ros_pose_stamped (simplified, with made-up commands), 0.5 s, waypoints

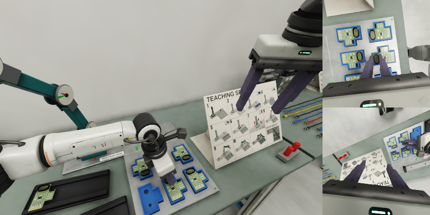R 382 -343 330, 19 -8 -98, 40 92 0, 78. L 415 -123 42, -2 -27 -96, -99 -12 5, 20. Base. Head -15 34. Camera 156 -23 526, 81 -21 -55, -26 -97 0
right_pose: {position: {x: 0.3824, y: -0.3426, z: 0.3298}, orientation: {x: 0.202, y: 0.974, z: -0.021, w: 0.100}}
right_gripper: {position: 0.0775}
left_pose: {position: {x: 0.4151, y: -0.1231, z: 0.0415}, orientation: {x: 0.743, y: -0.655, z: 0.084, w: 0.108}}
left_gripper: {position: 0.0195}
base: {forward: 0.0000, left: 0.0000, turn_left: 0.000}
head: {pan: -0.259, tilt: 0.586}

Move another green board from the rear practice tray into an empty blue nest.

right_pose: {position: {x: 0.3823, y: -0.3427, z: 0.3298}, orientation: {x: 0.202, y: 0.974, z: -0.022, w: 0.100}}
left_pose: {position: {x: 0.4151, y: -0.1239, z: 0.0381}, orientation: {x: 0.745, y: -0.660, z: 0.075, w: 0.066}}
left_gripper: {position: 0.0000}
base: {forward: 0.0004, left: 0.0002, turn_left: 0.001}
head: {pan: -0.255, tilt: 0.594}
